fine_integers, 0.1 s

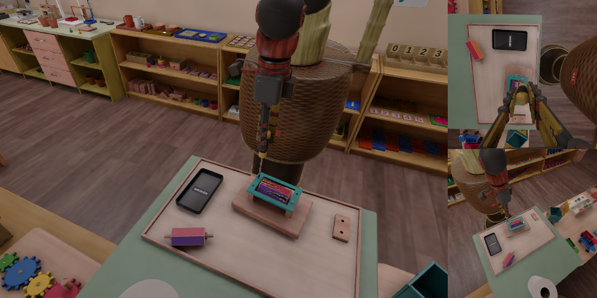R 382 31 931, 0 0 -100, -99 -12 0, 24. Camera 853 170 1312, -67 -36 -65, -47 88 0
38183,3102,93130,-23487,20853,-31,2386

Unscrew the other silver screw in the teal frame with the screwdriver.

38103,3091,92879,-23517,20850,-11,1517
